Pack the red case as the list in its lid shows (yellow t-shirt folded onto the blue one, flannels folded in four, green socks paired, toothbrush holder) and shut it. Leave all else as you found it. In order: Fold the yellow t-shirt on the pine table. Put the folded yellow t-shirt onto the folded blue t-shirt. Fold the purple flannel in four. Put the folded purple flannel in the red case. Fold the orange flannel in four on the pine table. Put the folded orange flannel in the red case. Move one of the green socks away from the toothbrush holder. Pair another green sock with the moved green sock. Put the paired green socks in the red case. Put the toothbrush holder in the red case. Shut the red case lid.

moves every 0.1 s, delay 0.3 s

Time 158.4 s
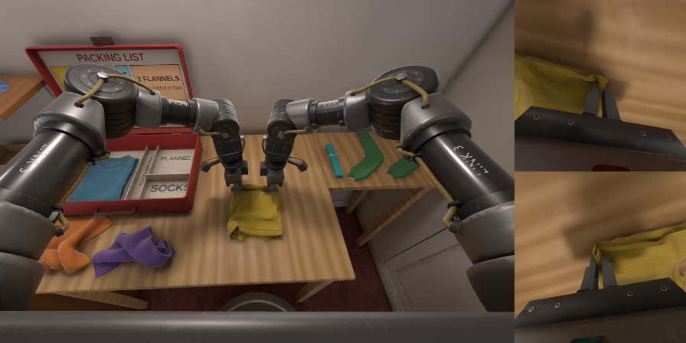C551 R512655356492599492504493400009e566555338 L484655357508599493497507600008e431555337 E500552

R500499500 L500498500
R500496500 L500495500
R500493499 L500493499
R500491499 L500491498
R500490498e502491501 L500490498
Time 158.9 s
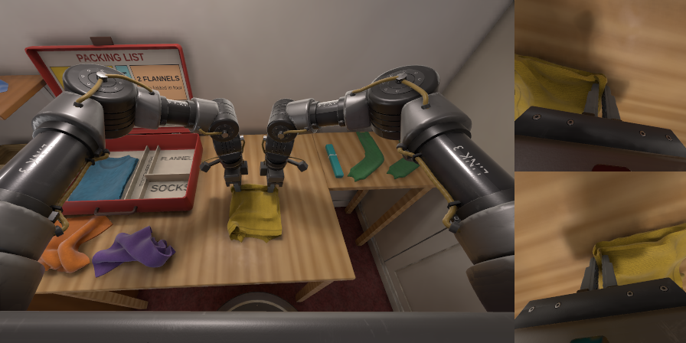C551 R512655356492599492504493400009e566555337 L484655357508599493497507600008e431554337 E500552

R500489498e502490501 L500489498
R500488497501500500500e503488500 L500488496501500501500
R500486497502500500500 L500485496502500500500
R501484495503500500500 L500483494502500500500
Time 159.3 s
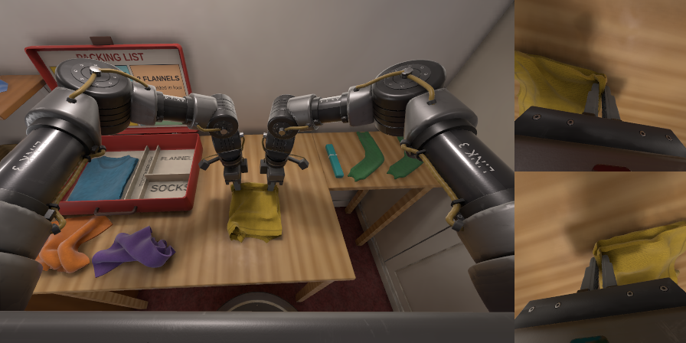C551 R512650355492599492504493400008e567551337 L484650356508599493497507600008e430551337 E500552

R500482494 L500482493502500500500
R500480493502500501500 L500481492503500501500
R501479492502500500500 L501479492e496481498
R501478492503500500500 L501478491502500500500
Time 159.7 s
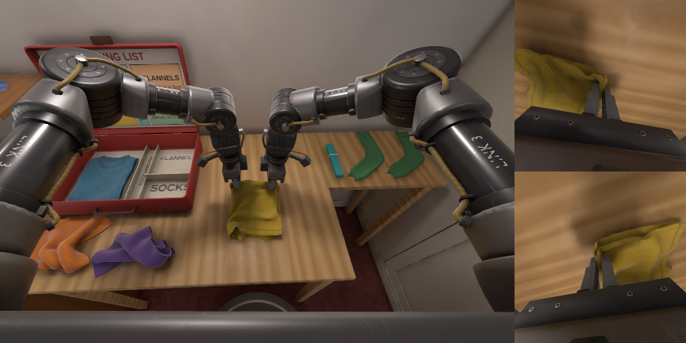C551 R512644354492600496504496400008e569546337 L484644354507600496497505600008e428546337 E500552

R501478491503500500500 L500478490502500500500
R501478491502500500500 L500478490502500500500
R500478491502500500500 L500478491502500500500
R501479492502500500500 L501478491502500500500
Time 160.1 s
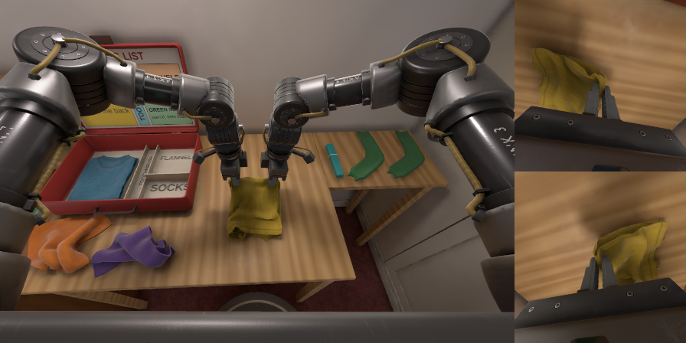C551 R512635350491600499504500400008e572539336 L484635351507600500497501600008e425539336 E500552

R501479492502500500500 L501479491502499501500
R501480492502500500500 L500480491502500501500
R500481492e502482496 L500481491502500500500
R500481491501500500500 L500481491
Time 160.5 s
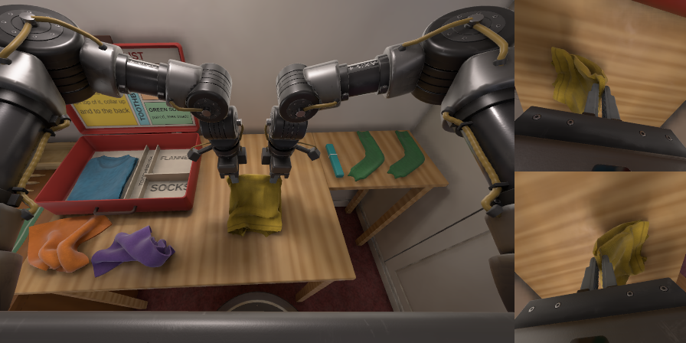C551 R513626347491600503504503400008e575533335 L484626347507600503497497600008e424532334 E500552

R500481491502500500500 L500481490501500500500
R501482491 L500482490501500500500
R501481491501500500500 L501482490502500500500
R500481491501500500500 L501482491e500483495
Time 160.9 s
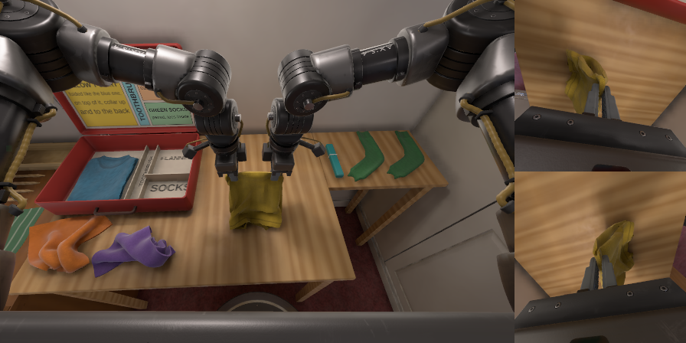C551 R513618343491599505504505400008e576526333 L484618343507600506496495600008e423527333 E500552

R500482492502500500500 L500482491501500501500e502481494
R500483492 L500482492501500501500
R501483493501500500500 L501483492502500500500
R501483495501500500500 L501483494
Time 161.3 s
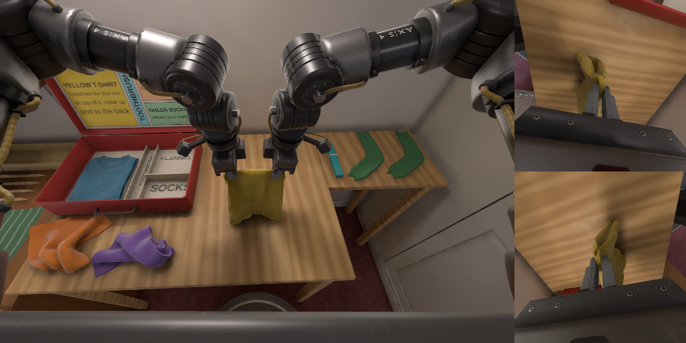C551 R513611340491599507504508400008e577521331 L485611339507599508496492600008e423520331 E500552

R500484496502500500500 L500484496501500500500
R500485496 L500485497501500500500
R500485497501500500500 L500485497
R500485498501500500500 L500485497501500500500e500485493
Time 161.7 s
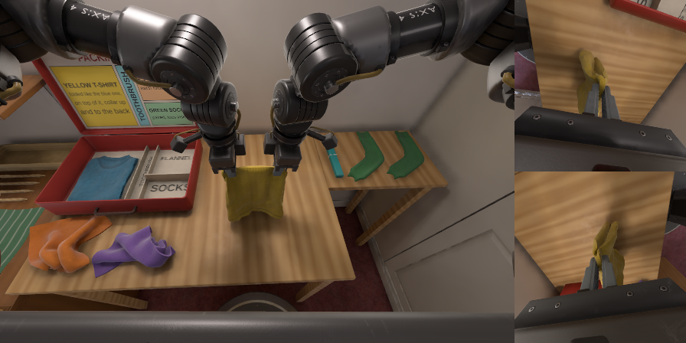C551 R513604337490599509504510401008e578516329 L485604336506599510496490599008e422515328 E500552

R500486498501500500500 L500486498502500500500e501482491
R500486498501500500500 L500487498e501482491
R500487498502500500500 L500487498e501484491
R500487499 L500487499501500500500
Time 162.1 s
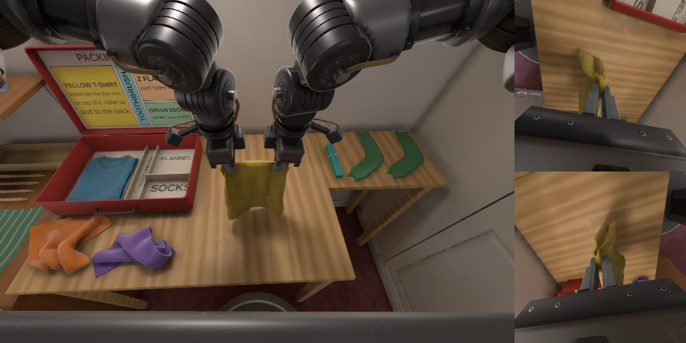C551 R513598336490599511504512401008e578511327 L485598335506599512496488599008e422509325 E500552

R500489499 L500488499
R500493500501500500500 L500492500501500500500
hold
hold
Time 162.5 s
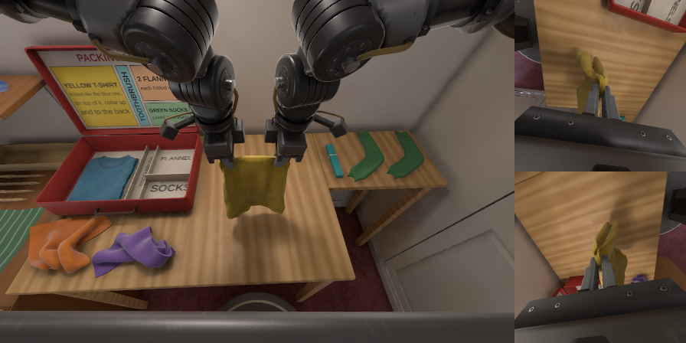C551 R513592336490599513503514401008e579508325 L485592335506599514496487599008e422503322 E500552

R500500500
hold
hold
hold
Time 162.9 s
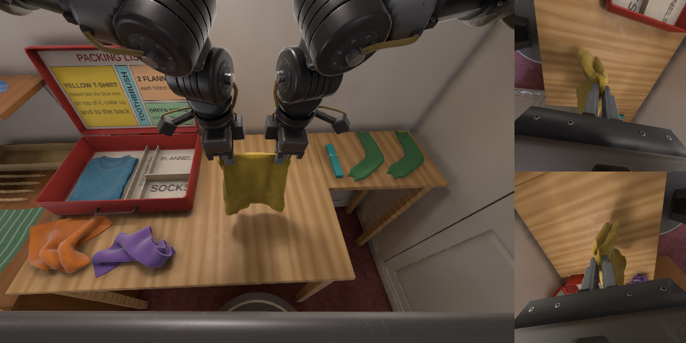C551 R513591336490599514503514401008e579507325 L485591335506599514496486599008e422503322 E500552

hold
hold
hold
R500498500 L500498499
